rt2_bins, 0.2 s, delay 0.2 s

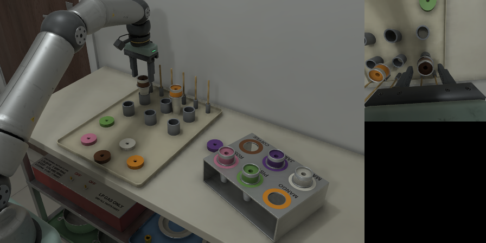R 709 169 111, 0 0 -100, 0 100 0, 62. Base. Camera -154 -628 735, 66 49 -57, 58 -81 -2

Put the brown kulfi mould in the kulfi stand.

0 128 128 127 128 128 128 112 128 128 128
